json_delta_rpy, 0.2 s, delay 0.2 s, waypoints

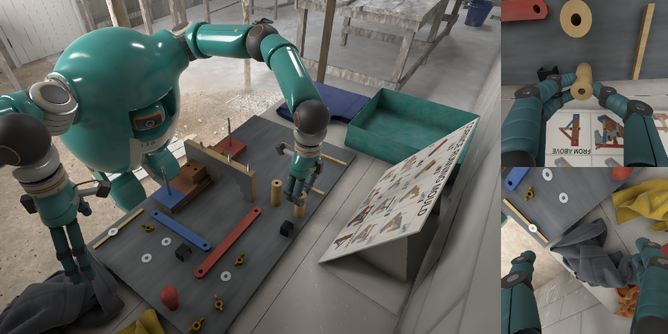R 415 -389 201, -1 0 -100, 82 -57 -1, 126, tips 0 -75 146, 12 74 147, -12 74 147. L 646 37 91, 1 0 -100, 10 99 0, 16, tips 0 16 144, 12 -17 146, -12 -17 146. Base. Camera 871 -473 686, -45 59 -67, 81 59 -2

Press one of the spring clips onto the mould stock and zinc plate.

{"right": {"position": {"x": 8.2, "y": 12.7, "z": -1.6}, "grip": 0.87, "thumb": {"thumb_x": 0.0, "thumb_y": 12.0, "thumb_z": 0.0}, "index": {"index_x": 0.0, "index_y": -12.0, "index_z": 0.0}, "middle": {"middle_x": 0.0, "middle_y": -12.0, "middle_z": 0.0}}, "left": {"position": {"x": -2.4, "y": 1.1, "z": 15.4}, "rotation": {"roll": -0.2, "pitch": 0.0, "yaw": -0.4}, "grip": 0.00, "thumb": {"thumb_x": 0.0, "thumb_y": -17.2, "thumb_z": -7.7}, "index": {"index_x": 0.0, "index_y": 16.5, "index_z": -6.0}, "middle": {"middle_x": 0.0, "middle_y": 15.5, "middle_z": -6.0}}, "base": {"forward": 0.0, "left": -0.5, "turn_left": 0.0}}
